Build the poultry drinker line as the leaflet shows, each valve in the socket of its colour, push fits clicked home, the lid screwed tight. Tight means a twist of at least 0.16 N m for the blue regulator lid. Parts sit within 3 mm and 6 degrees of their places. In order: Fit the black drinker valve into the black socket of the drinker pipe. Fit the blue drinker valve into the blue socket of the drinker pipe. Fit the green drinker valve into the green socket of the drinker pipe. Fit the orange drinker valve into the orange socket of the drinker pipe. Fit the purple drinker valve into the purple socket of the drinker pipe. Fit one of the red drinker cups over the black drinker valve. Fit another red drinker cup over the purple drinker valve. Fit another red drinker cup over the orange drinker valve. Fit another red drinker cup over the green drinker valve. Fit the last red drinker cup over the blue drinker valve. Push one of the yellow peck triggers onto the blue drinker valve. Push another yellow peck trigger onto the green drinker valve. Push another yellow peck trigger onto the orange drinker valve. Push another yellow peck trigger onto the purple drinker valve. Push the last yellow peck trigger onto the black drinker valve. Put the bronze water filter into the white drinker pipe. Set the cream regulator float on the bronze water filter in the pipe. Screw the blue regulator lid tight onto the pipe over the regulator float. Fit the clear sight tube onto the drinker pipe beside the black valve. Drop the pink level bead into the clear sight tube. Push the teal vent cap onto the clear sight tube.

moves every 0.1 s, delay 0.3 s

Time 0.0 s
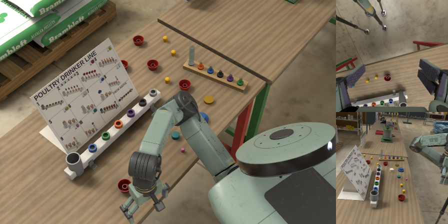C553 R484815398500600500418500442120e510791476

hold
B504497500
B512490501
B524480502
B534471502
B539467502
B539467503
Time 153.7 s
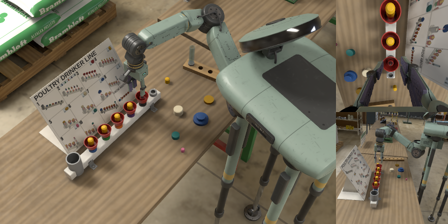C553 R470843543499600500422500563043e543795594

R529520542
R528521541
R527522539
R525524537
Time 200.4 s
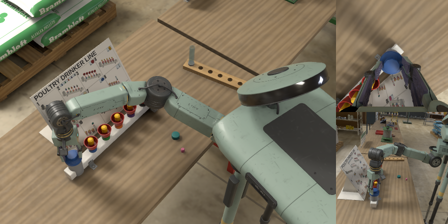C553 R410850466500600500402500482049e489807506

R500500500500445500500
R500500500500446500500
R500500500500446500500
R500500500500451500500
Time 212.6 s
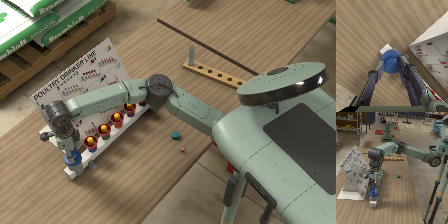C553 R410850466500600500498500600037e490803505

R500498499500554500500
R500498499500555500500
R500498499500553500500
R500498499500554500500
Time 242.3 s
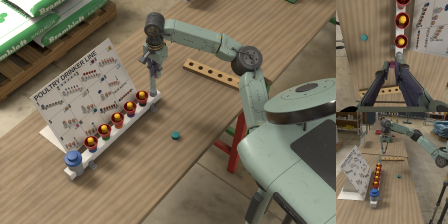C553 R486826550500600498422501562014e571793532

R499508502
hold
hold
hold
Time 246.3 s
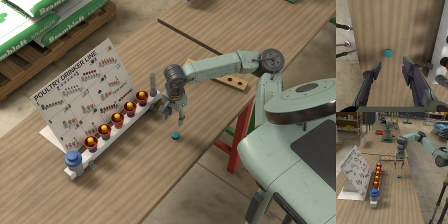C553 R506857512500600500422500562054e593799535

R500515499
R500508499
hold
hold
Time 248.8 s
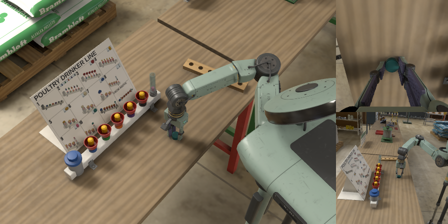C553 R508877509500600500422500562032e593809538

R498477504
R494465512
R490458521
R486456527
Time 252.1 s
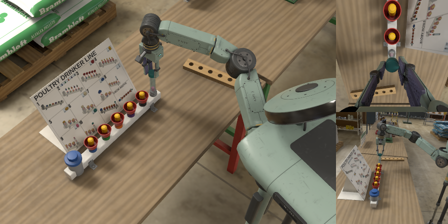C553 R483834557500600500422500563032e567797533

R500513500
R500513500
R500514500
R500513501
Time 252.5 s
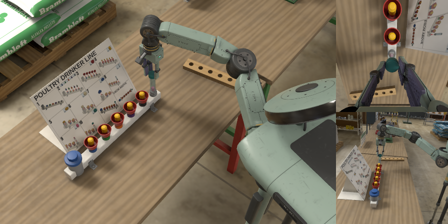C553 R483836557500600500422500563032e567797533

R500508501
R499503500
R500500500
R500498500
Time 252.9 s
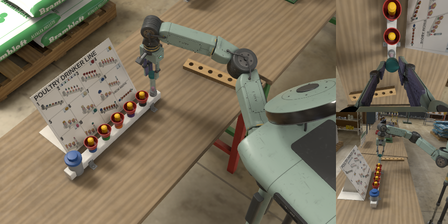C553 R483836557499600501422499563032e567798533

hold
hold
R500497500500500500513
hold
hold
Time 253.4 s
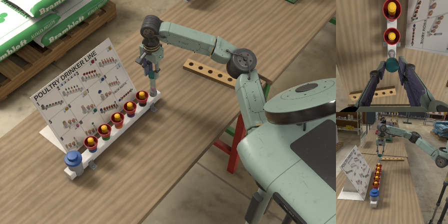C553 R483836557500600500422499563032e567797533

R499501500
hold
hold
hold
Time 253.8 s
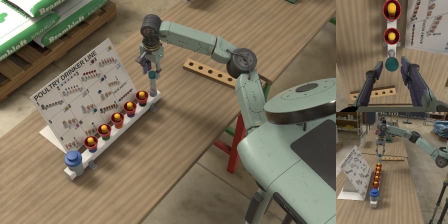C553 R483835557499600500422499563045e567797533

hold
R500491500
R502481499500500500540
R507473494500500500540
R514471489500500500540
R523478481500500500540
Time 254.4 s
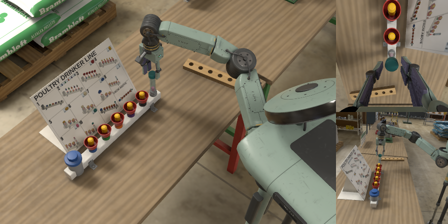C553 R483834557500600500422500563045e567797533

R529487476500500499540
R528493477499500499540
R523495480499500500540
R516497486499500500533
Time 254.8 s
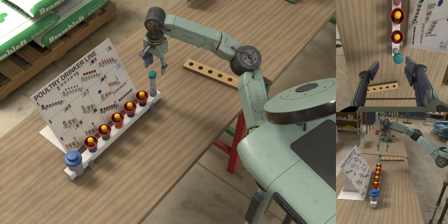C553 R489823552499600501422499563070e572791531

R511498491
R506500496
R502500499
hold
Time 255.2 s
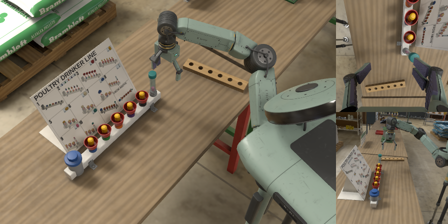C553 R499820544499600501422499563105e584789531

hold
hold
hold
hold
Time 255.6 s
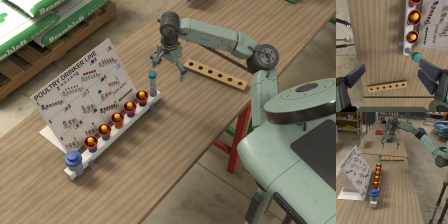C553 R500820543500600500422500563120e585789531

hold
hold
hold
hold
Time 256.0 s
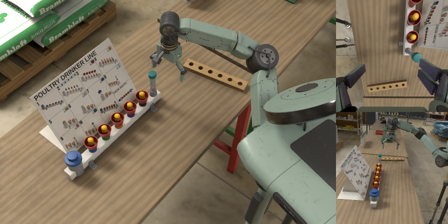C553 R500820543500600500422500563120e585789531

hold
hold
hold
hold
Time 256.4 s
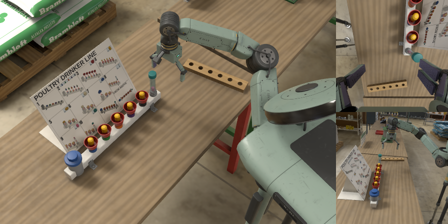C553 R500820543500600500422500563120e585789531

done
